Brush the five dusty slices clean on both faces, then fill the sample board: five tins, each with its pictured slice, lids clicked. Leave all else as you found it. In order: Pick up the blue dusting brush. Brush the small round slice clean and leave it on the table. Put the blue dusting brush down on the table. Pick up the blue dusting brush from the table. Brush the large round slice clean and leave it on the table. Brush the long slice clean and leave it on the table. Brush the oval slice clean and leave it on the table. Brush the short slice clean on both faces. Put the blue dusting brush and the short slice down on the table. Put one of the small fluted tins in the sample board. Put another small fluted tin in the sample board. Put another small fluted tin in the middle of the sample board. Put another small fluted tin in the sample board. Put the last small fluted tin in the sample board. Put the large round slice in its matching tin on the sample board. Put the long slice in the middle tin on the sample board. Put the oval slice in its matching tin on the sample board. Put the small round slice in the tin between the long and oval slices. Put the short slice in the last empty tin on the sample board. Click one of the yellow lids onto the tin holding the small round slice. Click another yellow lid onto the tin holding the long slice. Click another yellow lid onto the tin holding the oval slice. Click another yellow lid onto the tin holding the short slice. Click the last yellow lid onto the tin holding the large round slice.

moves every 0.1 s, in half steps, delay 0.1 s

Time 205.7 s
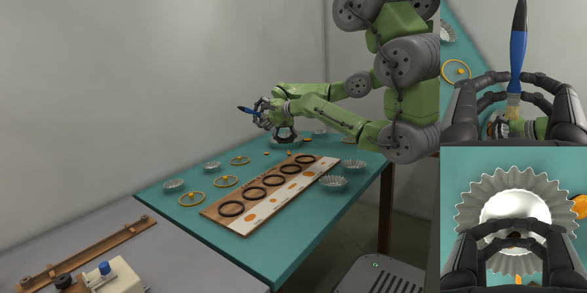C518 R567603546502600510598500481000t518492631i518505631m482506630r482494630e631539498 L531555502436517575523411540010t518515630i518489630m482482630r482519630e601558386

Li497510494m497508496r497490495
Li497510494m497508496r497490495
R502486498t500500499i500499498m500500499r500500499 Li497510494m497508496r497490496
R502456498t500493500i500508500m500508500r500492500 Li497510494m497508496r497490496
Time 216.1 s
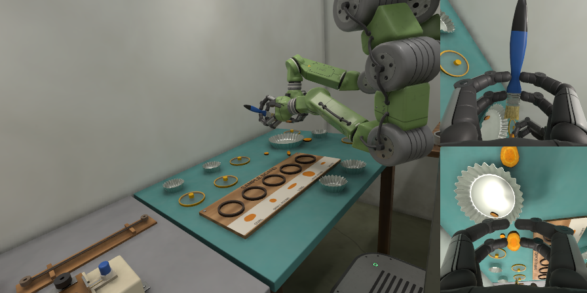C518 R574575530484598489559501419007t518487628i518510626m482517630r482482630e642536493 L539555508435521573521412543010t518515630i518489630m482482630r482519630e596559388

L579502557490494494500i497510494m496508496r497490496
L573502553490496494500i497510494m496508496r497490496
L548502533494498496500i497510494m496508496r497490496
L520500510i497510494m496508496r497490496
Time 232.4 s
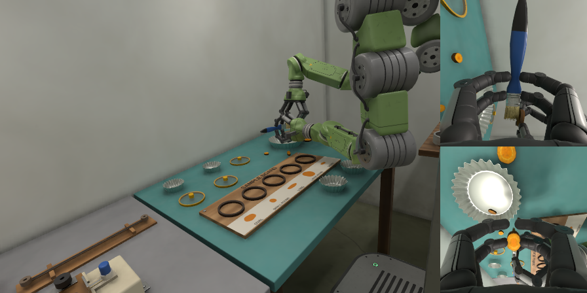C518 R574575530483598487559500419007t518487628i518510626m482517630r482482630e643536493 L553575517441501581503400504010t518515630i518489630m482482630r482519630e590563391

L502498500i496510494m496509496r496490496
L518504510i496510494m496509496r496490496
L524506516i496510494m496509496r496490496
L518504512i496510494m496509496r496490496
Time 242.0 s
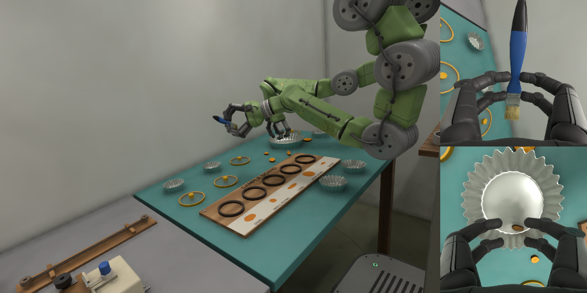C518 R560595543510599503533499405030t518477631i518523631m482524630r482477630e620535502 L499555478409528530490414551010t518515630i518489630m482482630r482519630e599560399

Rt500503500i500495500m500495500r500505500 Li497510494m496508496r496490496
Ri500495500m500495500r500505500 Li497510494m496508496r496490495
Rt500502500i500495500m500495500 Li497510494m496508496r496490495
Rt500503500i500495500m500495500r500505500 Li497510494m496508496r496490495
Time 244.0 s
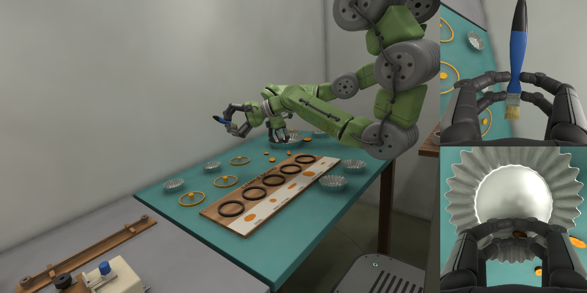C518 R561603543509599504533500405000t518493631i518505631m482505631r482494631e621539502 L499555478409528530490414551010t518515630i518489630m482482630r482519630e599560399

R550500507 Li497510494m496508496r496490495
R544500505r500504498 Li497510494m496508497r496490496
R526500502i500497498m500497498 Li497510494m496508497r496490496
Li497510494m496508497r496490496
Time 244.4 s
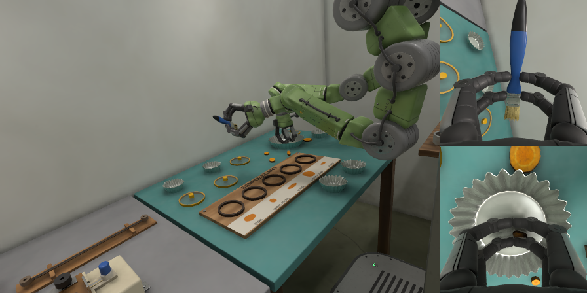C518 R570603545509600504532501405000t518493631i518505631m482506631r482494631e628542500 L499555478409528530490414551010t518515630i518489630m482482630r482519630e599560399

R502500500t500501499r500503498 Li497510494m496509496r496490495
Li497510494m496509496r496490495
R502496498t500501498m500497498 Li497510494m496509496r496490496
R502468498t500499499i500501499m500501499r500499499 Li497510494m496508496r496490496
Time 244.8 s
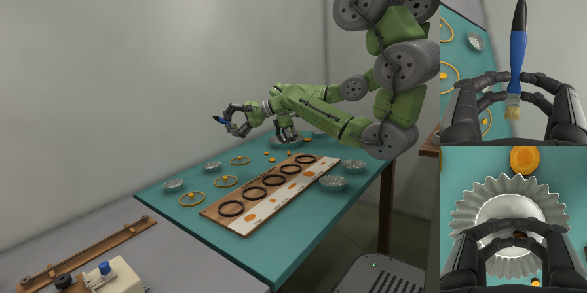C518 R570603545509599504533500405000t518492631i518505631m482506631r482494631e629542500 L499555478409528530490414551010t518515630i518489630m482482630r482519630e599560399

R502438500500498500500t500493500i500508500m500509500r500492500e498470502 Li497510494m496508496r496490496e500502500
R500440500500478500500t500489501i500514500m500514500r500487500 Li497510494m496508496r496490495
R500462500498456500500t500490500r500488500 Li497510494m496508496r496490495
R498486500498438500500t500495500 Li497510494m496508496r496490495
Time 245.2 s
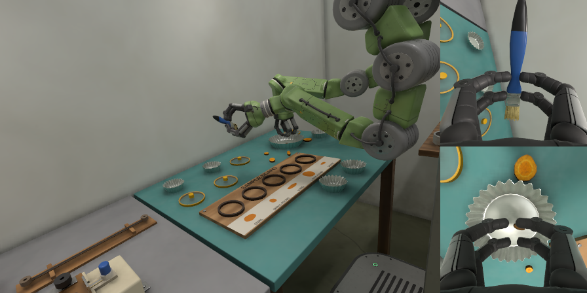C518 R570594545509600505542500409014t518484631i518514630m482515630r482485631e629537500 L499555478409528530490414551010t518515630i518489630m482482630r482519630e599560399

R496498502498430502500r500497500 Li497510494m496508496r496490496
R496506502498426502500m500501500 Li497510494m496508496r496490496
R498506502498424502500m500499500 Li497510494m496508496r496490495
R498506502498424502500r500501500 Li497510494m496508496r496490495
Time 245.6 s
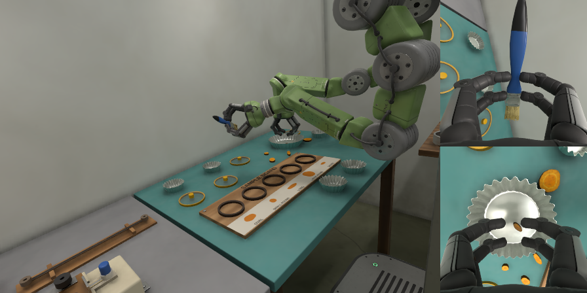C518 R569594545505600506581500441022t518481631i518519630m482520631r482480631e630536499 L499555479409528530490414551010t518515630i518489630m482482630r482519630e598560399

R498506500498424502500 Li497510494m496508496r496490495
R498506502498428502500t500501500m500499500 Li497510494m496508497r496490496
R498504502498434502500 Li497510494m496508497r496490496
R498502502498454502500 Li497510494m496508497r496490496
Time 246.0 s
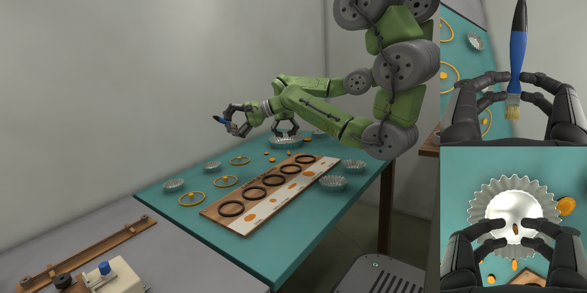C518 R568595546501600506600500491021t518481631i518519630m482519631r482481630e631536499 L499555478409528530490414551010t518515630i518489630m482482630r482519630e599560399

R500500500500476500500 Li497510494m496508496r496490495
Li497510494m496509496r496490495
Li497510494m496509496r496490496
Li497510494m496508496r496490496
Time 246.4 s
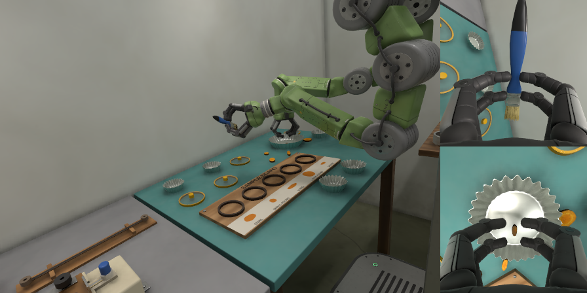C518 R567595546500600506600500507021t518482631i518519630m482519631r482481630e631536499 L499555478409528530490414551010t518515630i518489630m482482630r482519630e599560399

R502500498 Li497510494m496508496r496490496
Li497510494m496508496r496490495
Li497510494m496508496r496490495
R502512500500504500500 Li497510494m496508496r496490495
R504538500500514500500 Li497510494m496508496r496490496
R504554500500516500500 Li497510494m496508496r496490496
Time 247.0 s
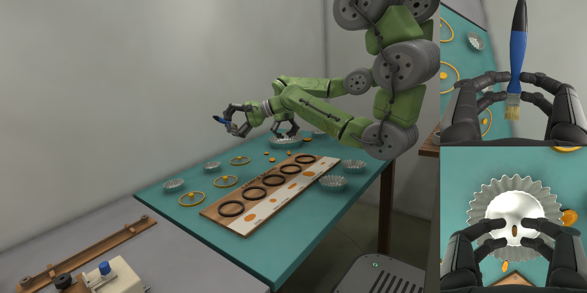C518 R568597546500600506600500505021t518482631i518519630m482519631r482481630e631536499 L499555478409528530490414551010t518515630i518489630m482482630r482519630e599560399

R504544500500510502500 Li497510494m496508497r496490496
R502526500 Li497510494m496508496r496490495
Li497510494m496508496r496490495
Li497510494m496508496r496490495
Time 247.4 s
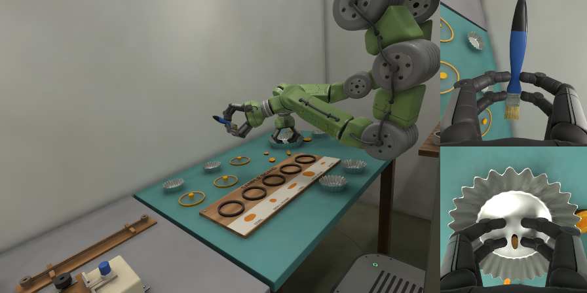C518 R568606546500600506600501498021t518482631i518519630m482518630r482481630e632540499 L499555479409528530490414551010t518515630i518489630m482482630r482519630e598560399

Li497510494m496508496r496490496
Li497510494m496508497r496490496
Rt500504500i500495500m500496500r500505500 Li497510494m496508497r496490496
R502502500 Li497510494m496508496r496490495
Rt500504500i500495500m500495500 Li497510494m496508496r496490495
R502500498t500503500i500495500m500496501r500504501 Li497510494m496508496r496490496
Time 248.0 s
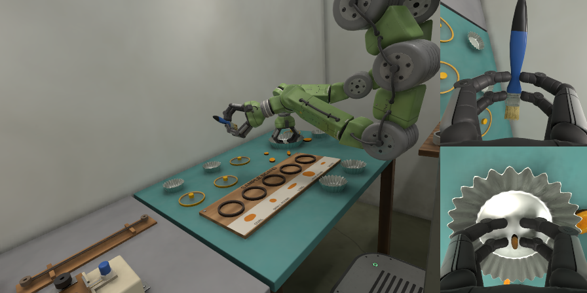C518 R568606546499600506600501498015t518485631i518516630m482516630r482485630e632540499 L499555478409528530490414551010t518515630i518489630m482482630r482519630e598560399

Rt500503500i500495500m500496501r500504501 Li497510494m496508496r496490496
Rt500503500i500495500m500496501r500504501 Li497510494m496508496r496490495
Rt500504500i500495500m500501500r500499500 Li497510494m496508496r496490495
Rt500504500i500495500m500501500 Li497510494m496508496r496490495
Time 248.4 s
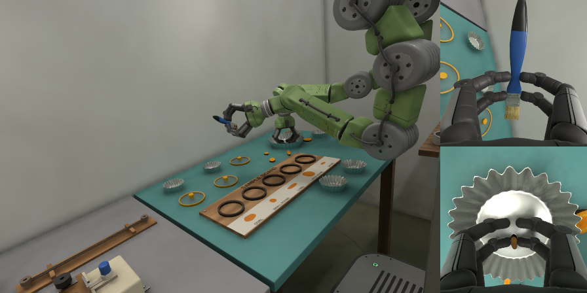C518 R568605546499600506600501498006t518488631i518510631m482512631r482488631e632540499 L499555478409528530490414551010t518515630i518489630m482482630r482519630e598560399

Rt500504500i500495500 Li497510494m496508497r496490496
Rt500504500 Li497510494m496508497r496490496
R502496500t500502500i500499500 Li497510494m496508497r496490496
R502486500t500501498i500497498m500497499r500503499 Li497510494m496508496r496490495
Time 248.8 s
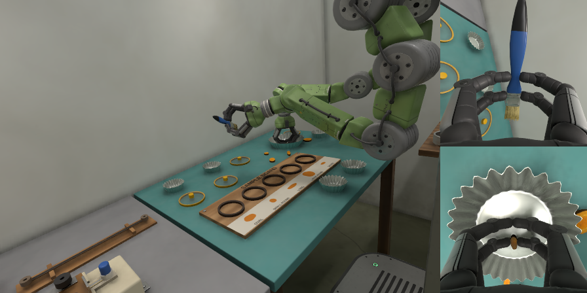C518 R568606546499600506600501498000t518492631i518506631m482513630r482487630e632540499 L499555478409528530490414551010t518515630i518489630m482482630r482519630e598560399

R500466498 Li497510494m496509496r496490495
R502442496t500502498i500496497m500496498r500505498 Li497510494m496509496r496490496
R504430492498510500500t500502499i500496498 L518498510500504500500i497510494m496508496r496490496
R508432482492532504500 L554500535500512500500i497510494m496508496r496490496
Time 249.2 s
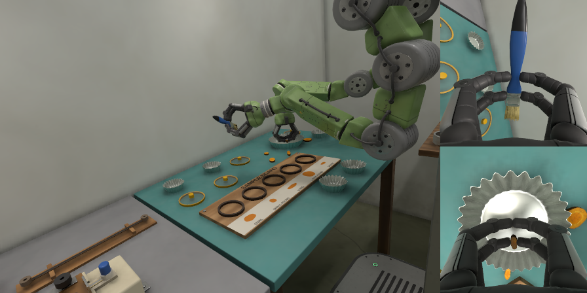C518 R568599546499600506600501498000t518492630i518505630m482512630r482488630e632538498 L499555479409528530490414551010t518515630i518489630m482482630r482519630e599560399

R514442470486550506500r500503499 L581500555500520500500i497510494m496508496r496490495
R518450464484560508500e520488492 L591500563500522500500i497510494m496508496r496490495e494500486
R518452462482564508500e512494494 L591500563500524500500i497510494m496508496r496490495e482500486
R518452460480566510500e528498486 L591500563502524500500i497510494m496508496r496490496e490502494
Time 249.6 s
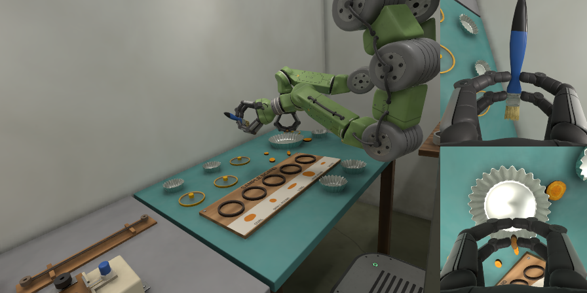C518 R570587540496600499595504468000t518492630i518505630m482512630r482488630e635535497 L513555488413528540496414552010t518515630i518489630m482482630r482519630e597560396

R518454460482566510500e518500492 L589502563500524500500i497510494m496508497r496490496e478500502
R519454458482566510500e530508480 L591500565500524500500i497510494m496508497r496490496
R516462466484554508500e524508484 L591502565500522500500i497510494m496508496r496490495
R510480480490530504500t500501499i500497499e512504492 L591502565502522500500i497510494m496508496r496490495
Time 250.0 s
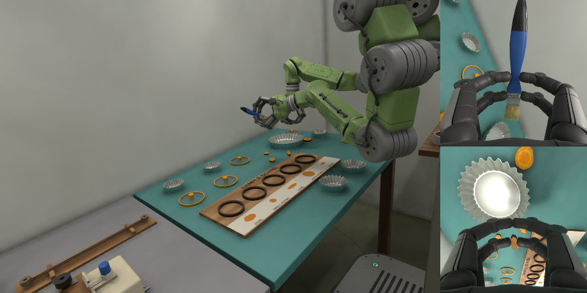C518 R573577532486599490569503428000t518492630i518505630m482512630r482488630e642536493 L531555502421528554505414552010t518515630i518489630m482482630r482519630e592560395

Re500498500 L591500565502524500500i497510494m496508496r496490495
L591500565500524500500i497510494m496508496r496490496
Ri500498498 L575500553500520498500i497510494m496508496r496490496
L542500527500512498500i497510494m496508496r496490495
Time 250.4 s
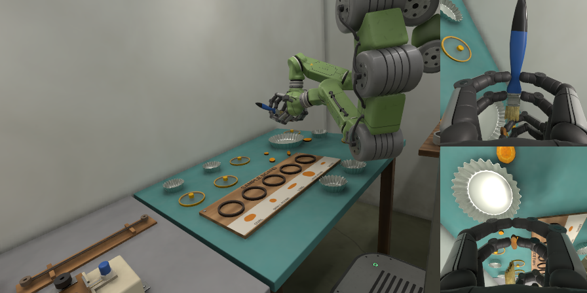C518 R574574530483598488559501419000t518492630i518505631m482512630r482488630e644536492 L550556516430527566513414550010t518515630i518489630m482482630r482519630e589561402

Li497510494m496508496r496490495
L502498498i497510494m496508496r496490495
Li497510494m496508497r496490496
Li497510494m496508497r496490496
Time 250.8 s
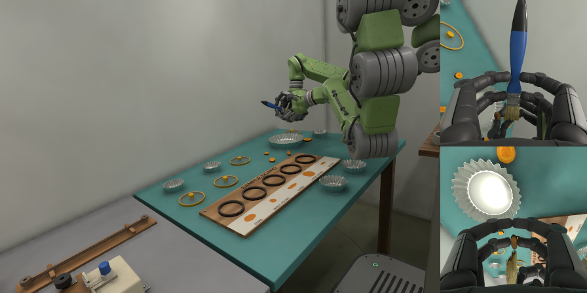C518 R574575530483598488559500419000t518492630i518505630m482512630r482488630e644536492 L556556520433528569515414549010t518515630i518489630m482482630r482519630e589561403

L500500500i497510494m496508497r496490496
L498500498i497510494m496508496r496490495
Li497510494m496509496r496490495
R502498498 L500500498i497510494m496509496r496490496
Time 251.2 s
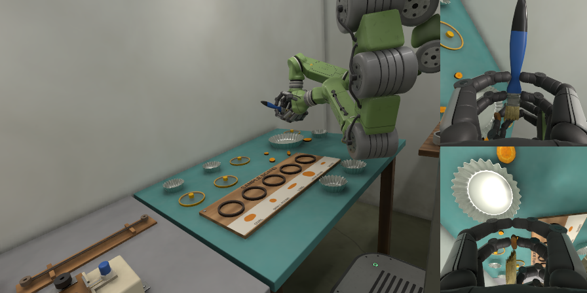C518 R574575530483598488559500419000t518492630i518505630m482512630r482488630e644536492 L555556520433528569515414549010t518515630i518489630m482482630r482519630e589561403

Li497510494m496508496r496490496
Li497510494m496508496r496490496
Li497510494m496508496r496490495
Li497510494m496508496r496490495
Li497510494m496508496r496490495
Li497510494m496508496r496490495
Li497510494m496508497r496490496
Li497510494m496508497r496490496
L500502492510502508500i497510494m496508497r496490496
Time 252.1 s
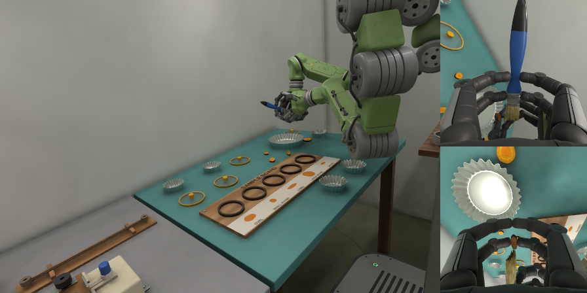C518 R575575530483598488559500419000t518492630i518505630m482512630r482488630e644536492 L555556520433528569515414549010t518515630i518489630m482482630r482519630e589561403

L498504486524506518500i497510494m496508496r496490495
L498508482532510524500i497510494m496509496r496490495
L500508484532512526500i497510494m496509496r496490496
L506512492522508518500i497510494m496508496r496490496
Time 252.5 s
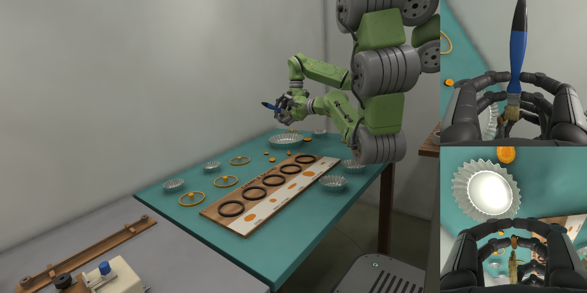C518 R575575530483598488559500419000t518492630i518505630m482512630r482488630e644536492 L555557518434508575528410534010t518515630i518489630m482482630r482519630e589562396

L510512500i497510494m496508496r496490496
L504506500i497510494m496508496r496490495
L496500496i497510494m496508496r496490495
L498498496i497510494m496508496r496490495
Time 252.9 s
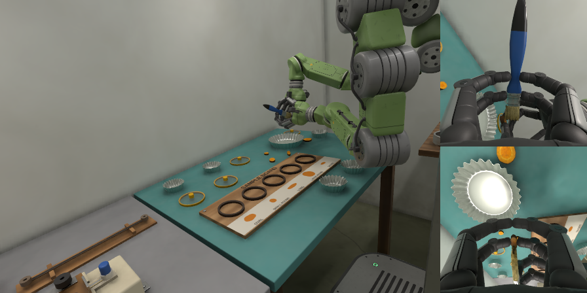C518 R574575530483598488559500419000t518492630i518505630m482512630r482488630e644536492 L555558517436499577534410527010t518515630i518489630m482482630r482519630e588562392

L506500502i497510494m496508496r496490495
L504500500i497510494m496508497r496490496
L498498496i497510494m496508497r496490496
L498498496i497510494m496508497r496490496
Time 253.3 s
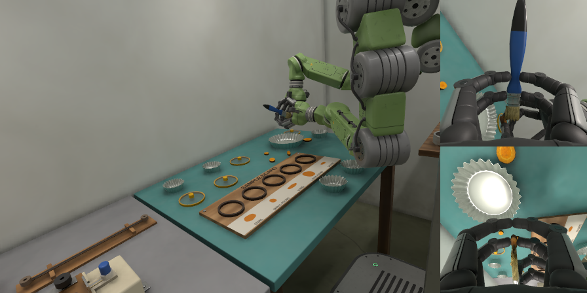C518 R574575530483598488559500419000t518492630i518505630m482512630r482488631e644536492 L555558517436499577534410527010t518515630i518489630m482482630r482519630e588562393

L506500502i497510494m496508496r496490495
L504500500i497510494m496508496r496490495
L496496494i497510494m496508496r496490495
L498498496i497510494m496508496r496490495
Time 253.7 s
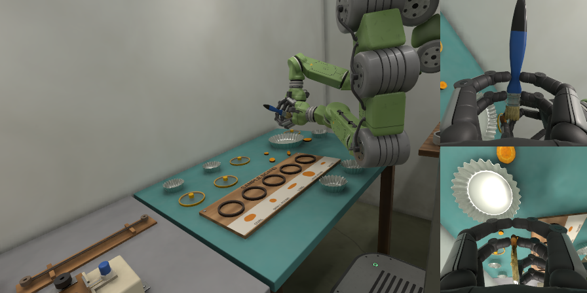C518 R574575530483598488559500419000t518492630i518505630m482512630r482488631e644536492 L556558517436499577534410527010t518515630i518489630m482482630r482519630e588562393

L506500502i497510494m496508497r496490496
Rt500501499 L506500502i497510494m496508497r496490496
L498498496i497510494m496508497r496490496
L498498496i497510494m496508496r496490495
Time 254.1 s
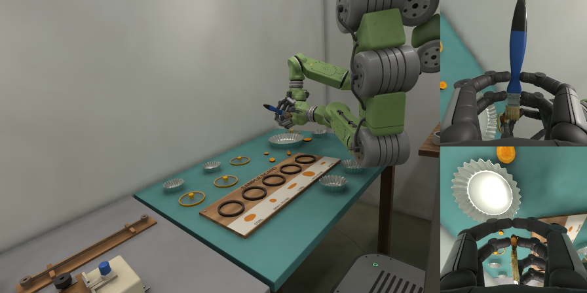C518 R574575530483598488559500419000t518492630i518505630m482512630r482488631e644536492 L556558517436499577534410527010t518515630i518489630m482482630r482519630e588562393

L504500502i497510494m496508496r496490495
L504500500i497510494m496508496r496490495
L498498494i497510494m496508497r496490496
L498498496i497510494m496508497r496490496
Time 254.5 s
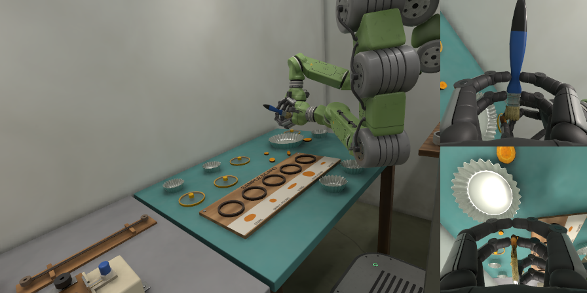C518 R574575530483598488559500419000t518492630i518505630m482512630r482488631e644536492 L556558517436499577534410527010t518515630i518489630m482482630r482519630e588562393

L506500502i497510494m496508497r496490496
L504500502i497510494m496508496r496490495
L496498496i497510494m496508496r496490495
L498498496i497510494m496508496r496490495
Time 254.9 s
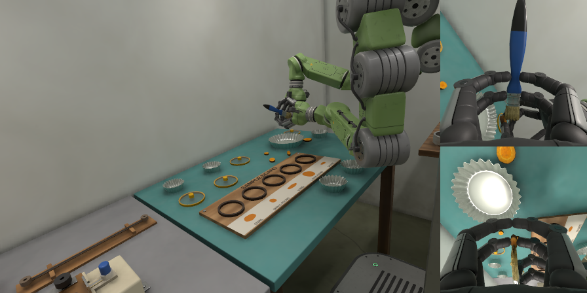C518 R574575530483598488559500419000t518492630i518505630m482512630r482488631e644536492 L556558517436499577534410527010t518515630i518489630m482482630r482519630e588562393

L506500502i497510494m496508497r496490496
L504500500i497510494m496508497r496490496
L496498494i497510494m496508497r496490496
L498498496i497510494m496508496r496490495
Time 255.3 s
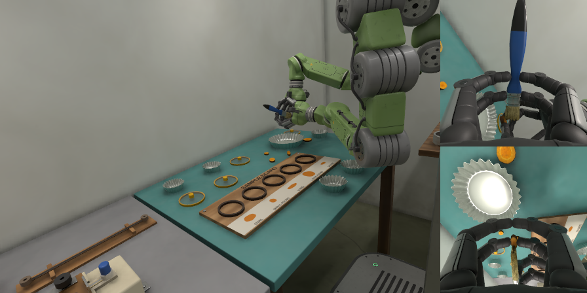C518 R574575530483598488559500419000t518492630i518505630m482512630r482488631e644536492 L555558517436499577534410527010t518515630i518489630m482482630r482519630e588562393

L506500502i497510494m496508496r496490495
L506500502i497510494m496508496r496490495
L498498496i497510494m496508497r496490496
L498498496i497510494m496508497r496490496
